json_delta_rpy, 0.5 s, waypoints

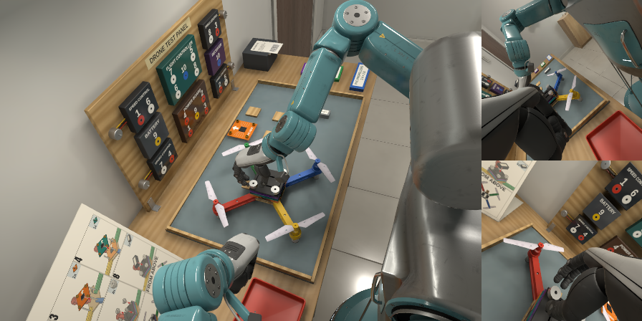R 515 -55 103, 0 0 -100, 100 8 0, 30, tips 15 24 124, 24 69 126, 7 70 125. L 396 194 183, 0 0 -100, -8 100 0, 0, tips 21 -44 80, 17 -47 124, 6 -43 74. Base. Camera 234 378 778, 38 -54 -75, -88 -47 -11

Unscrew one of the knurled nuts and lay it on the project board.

{"right": {"position": {"x": 0.9, "y": 1.6, "z": -1.4}, "rotation": {"roll": -0.3, "pitch": -0.2, "yaw": -67.3}, "grip": 0.22, "thumb": {"thumb_x": 0.0, "thumb_y": 4.0, "thumb_z": 0.0}, "index": {"index_x": 0.0, "index_y": -6.0, "index_z": -1.0}, "middle": {"middle_x": 0.0, "middle_y": -4.0, "middle_z": 0.0}}, "left": {"position": {"x": 0.1, "y": 0.2, "z": -0.4}, "rotation": {"roll": -0.1, "pitch": 0.0, "yaw": -0.1}, "thumb": {"thumb_x": 0.6, "thumb_y": 0.3, "thumb_z": -0.6}, "index": {"index_x": -0.7, "index_y": -1.2, "index_z": 0.8}, "middle": {"middle_x": 0.0, "middle_y": 0.0, "middle_z": -0.1}}}
